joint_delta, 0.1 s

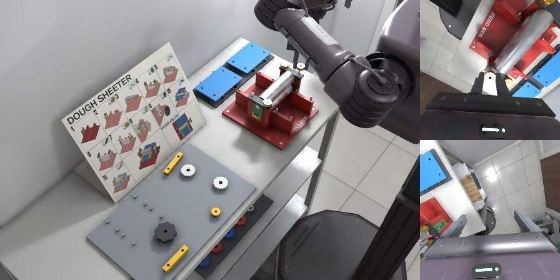R joints 128 65 -136 105 -76 12 -36, 446 -377 217, 0 0 -100, -33 -94 0, 110. L joints 104 -10 -112 85 -66 15 126, 405 -116 164, 0 0 -100, 87 50 0, 26. Torso joints 840. Base. Camera -117 969 1206, 41 -48 -77, -77 -64 0

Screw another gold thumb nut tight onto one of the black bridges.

L500505500505500498500475 B500500500
